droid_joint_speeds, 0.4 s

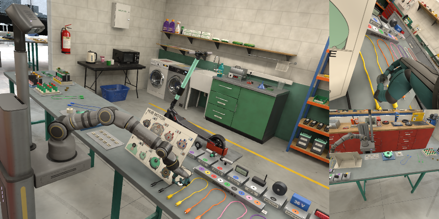R joints 50 58 -17 58 27 30 -17, 408 -538 45, 1 0 -100, 56 -83 1, 12, tips 14 22 91, 15 55 91, 6 37 55. Torso joints 553. Base. Camera -396 -1057 773, 71 62 -34, 69 -71 15

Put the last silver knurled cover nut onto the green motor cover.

[-0.01, -0.06, -0.03, -0.04, -0.03, 0.09, 0.03, 1.00, 0.000, 0.000, 0.000, 0.000, 0.000, 0.000, 0.000, 0.003, -0.004, 0.000, 0.000, 0.000, 0.000]
